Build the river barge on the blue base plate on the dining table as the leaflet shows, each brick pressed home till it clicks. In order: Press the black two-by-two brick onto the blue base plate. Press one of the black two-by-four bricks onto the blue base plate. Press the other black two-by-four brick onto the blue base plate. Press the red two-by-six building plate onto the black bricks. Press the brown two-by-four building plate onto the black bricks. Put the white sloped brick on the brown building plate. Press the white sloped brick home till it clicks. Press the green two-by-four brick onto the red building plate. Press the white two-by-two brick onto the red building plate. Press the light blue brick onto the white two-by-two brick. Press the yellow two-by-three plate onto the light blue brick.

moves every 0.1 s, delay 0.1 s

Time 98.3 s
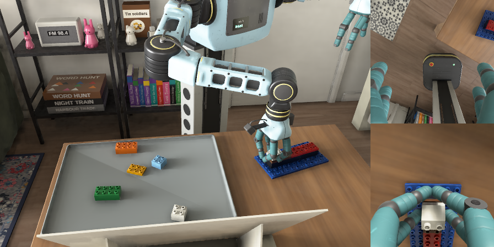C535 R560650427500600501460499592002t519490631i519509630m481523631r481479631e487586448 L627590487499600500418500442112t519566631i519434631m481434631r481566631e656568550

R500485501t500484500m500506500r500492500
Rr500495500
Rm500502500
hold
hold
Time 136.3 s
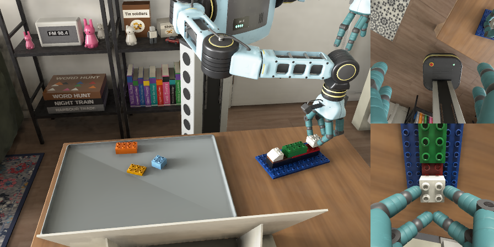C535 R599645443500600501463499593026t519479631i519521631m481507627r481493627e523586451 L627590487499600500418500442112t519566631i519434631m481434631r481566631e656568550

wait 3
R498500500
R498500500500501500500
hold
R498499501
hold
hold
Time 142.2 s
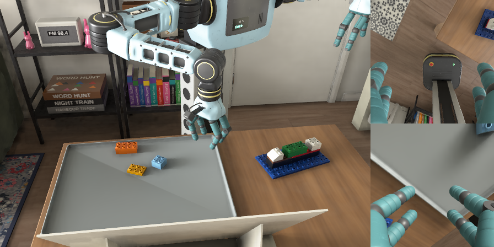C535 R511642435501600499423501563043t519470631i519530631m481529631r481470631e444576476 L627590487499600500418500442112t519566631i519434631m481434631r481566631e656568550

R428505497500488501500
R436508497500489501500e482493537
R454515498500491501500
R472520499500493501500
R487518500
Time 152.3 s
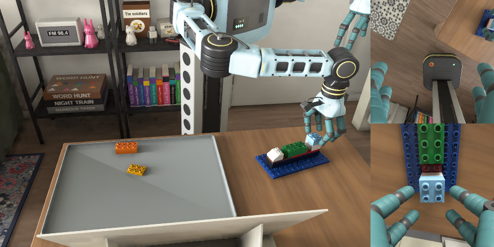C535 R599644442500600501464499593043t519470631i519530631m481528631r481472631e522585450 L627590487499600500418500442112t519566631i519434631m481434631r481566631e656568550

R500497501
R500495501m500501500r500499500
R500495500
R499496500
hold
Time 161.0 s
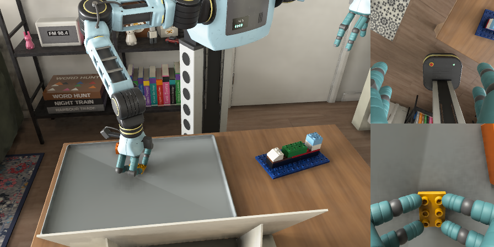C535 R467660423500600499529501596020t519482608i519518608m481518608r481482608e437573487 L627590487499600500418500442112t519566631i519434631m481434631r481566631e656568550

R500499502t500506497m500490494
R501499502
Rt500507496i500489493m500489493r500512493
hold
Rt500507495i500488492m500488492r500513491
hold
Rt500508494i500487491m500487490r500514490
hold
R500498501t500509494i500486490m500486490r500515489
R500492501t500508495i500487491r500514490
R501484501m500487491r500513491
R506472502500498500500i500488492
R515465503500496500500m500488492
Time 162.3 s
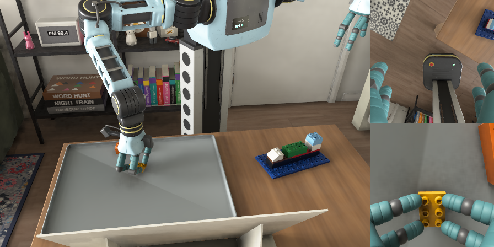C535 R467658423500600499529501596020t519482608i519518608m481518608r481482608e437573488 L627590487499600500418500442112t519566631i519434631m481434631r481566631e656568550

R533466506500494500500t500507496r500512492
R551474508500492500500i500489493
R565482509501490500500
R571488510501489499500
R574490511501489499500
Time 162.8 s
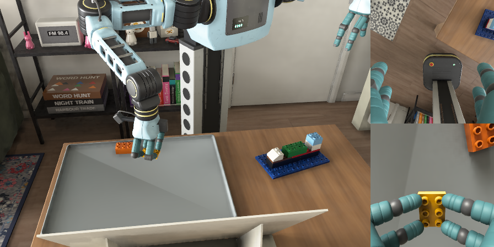C535 R482647425500600499520501598020t519482608i519518608m481518608r481482609e439573484 L627590487499600500418500442112t519566631i519434631m481434631r481566631e656568550

R574491512500489499500
R575490511500489500500
R575490511500489499500
R575491511500490499500
R575491511500490499500e541511457
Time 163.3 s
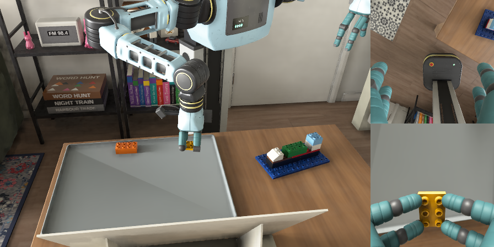C535 R511644429500600500505500600020t519482608i519518608m481518608r481482609e449577469 L627590487500600500418500442112t519566631i519434631m481434631r481566631e656568550

R575491512500490500500e547510458
R575490511500489500500e554507459
R574490511500489500500
R574490511500489499500
R574490512500489499500
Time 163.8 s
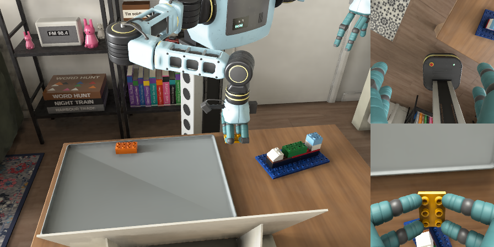C535 R540641433499600500492500600020t519482608i519518608m481518608r481482609e469581454 L627590487500600500418500442112t519566631i519434631m481434631r481566631e656568550

R575490512499489499500
R575490512499490499500
R575491511499490499500
R574491511500490499500
R572492511500489499500e570497498
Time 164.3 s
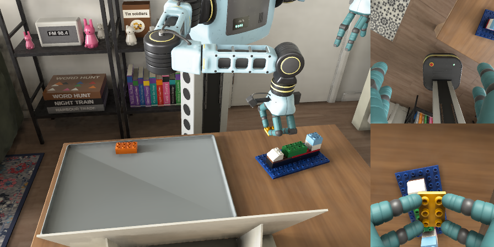C535 R569637437499600500478500597020t519482608i519518608m481518608r481482609e496582446 L627590487500600500418500442112t519566631i519434631m481434631r481566631e656568550

R565496510500490499500
R555502509499491499500
R538510506499494499500
R521516504499495499500
R508515501
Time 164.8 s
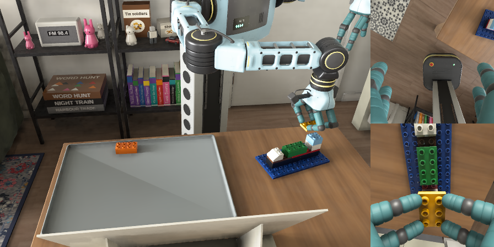C535 R591637440499600501466499594020t519482608i519518608m481518608r481482609e516582448 L627591487499600500418500442112t519566631i519434631m481434631r481566631e656568550

hold
hold
hold
R500500501
hold
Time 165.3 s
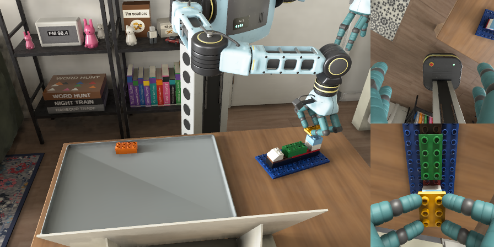C535 R592641440500600500464500593020t519482608i519518608m481518608r481482609e516583448 L627590487499600500418500442112t519566631i519434631m481434631r481566631e656568550

R500500501
R499505500500499500500
R499510500500497500500
R499511500
R499509501
R499506501
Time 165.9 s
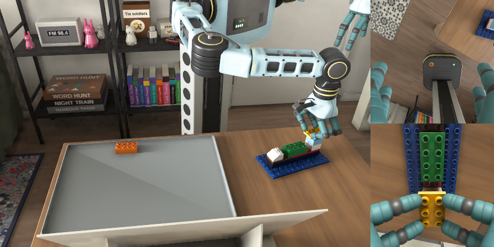C535 R592644440500600500462500593020t519482608i519518608m481518608r481482609e516584449 L627590487499600500418500442112t519566631i519434631m481434631r481566631e656568550

R499505501
hold
hold
hold
hold
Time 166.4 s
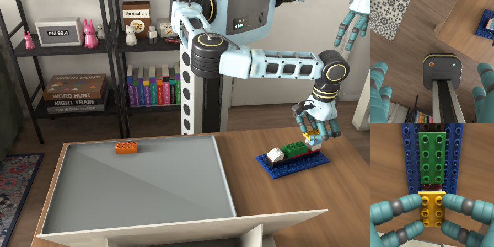C535 R592645440500600500462500593020t519482608i519518608m481518608r481482608e516585449 L627590487499600500418500442112t519566631i519434631m481434631r481566631e656568550

R499504501500500501500t500506497i500490494m500489493r500511492
R499507501499500502500t500505497i500491494m500490494r500510493
R499510501i500492495m500491495r500509494
R499511501499499503500t500504498m500492495
R499510501499499504500i500493496r500509495
R499508501499499505500m500493496
Rr500508496
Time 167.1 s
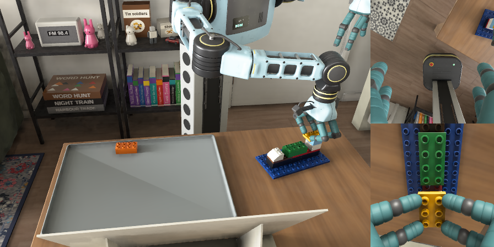C535 R592646440498600499462500593020t519482608i519518608m481518607r481482607e518585449 L627590488499600500418500442112t519566631i519434631m481434631r481566631e656568550

R499508501m500493497r500507497
Ri500494497
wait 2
R499504501
R499501501t500503499i500495498m500495499r500505499
Rt500501499i500498499m500498499r500502499
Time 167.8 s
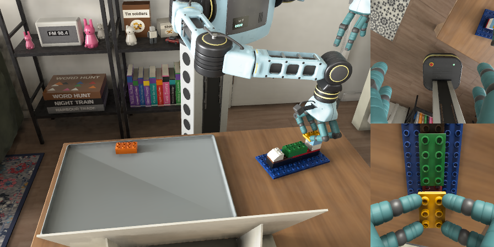C535 R592646440495600498462500593020t519482608i519518608m481518607r481482607e519585449 L627591488499600500418500442112t519566631i519434631m481434631r481566631e656568550

Rt500499500i500501500m500501500r500499500
Rt500496500i500503500m500503500r500497500
R499501501499500501500t500495500i500505500m500505501r500495501
Rt500494501i500507501m500507503r500493503
Ri500505501r500492504
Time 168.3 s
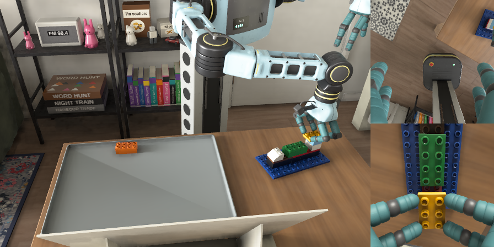C535 R592646440494600498462500592029t519477608i519522608m481522607r481478607e519585449 L627590487499600500418500442112t519566631i519434631m481434631r481566631e656568550

R500499501t500498501m500503502
R500498501t500499501r500499501
R500494501
R499490501t500497503i500503503m500503503r500497503
R499481501t500489510i500513511m500513511r500487511
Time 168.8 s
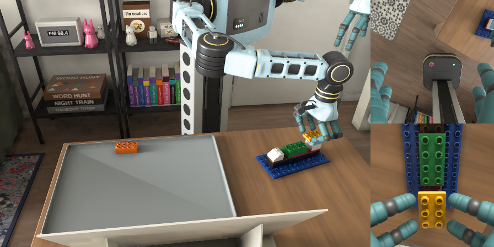C535 R592645440494600498462500592035t519474610i519525610m481525610r481474610e519584449 L627590487499600500418500442112t519566631i519434631m481434631r481566631e656568550

R499473501
R500464501t500491507
R500458501
R500454501t500498501
R500453501
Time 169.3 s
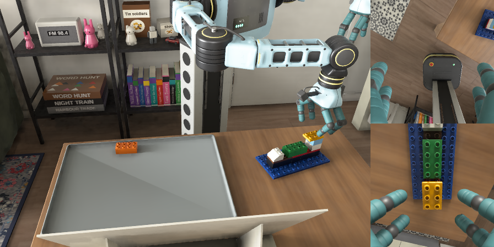C535 R592632440495600498462500592059t519463620i519538620m481538620r481462620e519579449 L627590487499600500418500442112t519566631i519434631m481434631r481566631e656568550

R500456501
R500460501
R500468501
R500477501
R500486501
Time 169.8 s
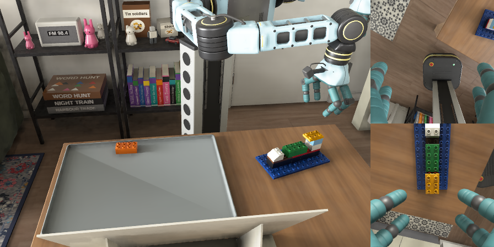C535 R593617440494600498462500592059t519462620i519538620m481538620r481462620e520573449 L627590487499600500418500442112t519566631i519434631m481434631r481566631e656568550

R499493501
hold
hold
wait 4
R498500500
hold
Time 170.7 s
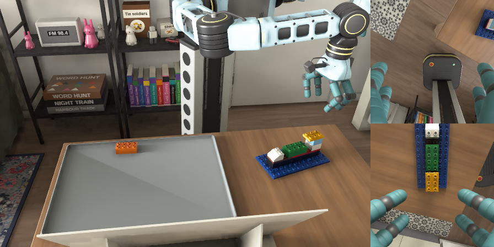C535 R593616440494600498462500592059t519462620i519538620m481538620r481462620e520572449 L627590487499600500418500442112t519566631i519434631m481434631r481566631e656568550

hold
R499500501
hold
hold
hold
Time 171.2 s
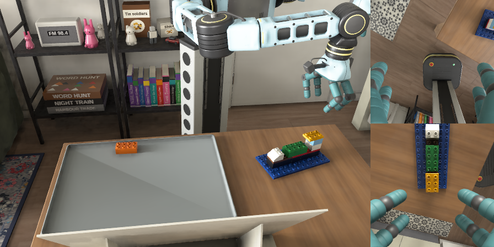C535 R592616440494600498462500592059t519462620i519538620m481538620r481462620e520572449 L627590487499600500418500442112t519566631i519434631m481434631r481566631e656568550

hold
hold
hold
hold
hold
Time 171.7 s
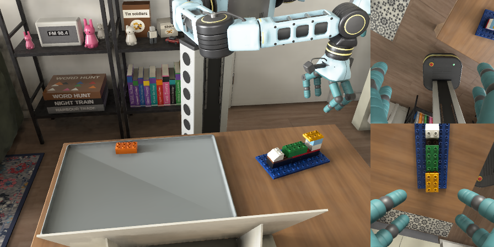C535 R592616440494600498462500592059t519462620i519538620m481538620r481462620e520572449 L627590487499600500418500442112t519566631i519434631m481434631r481566631e656568550

done
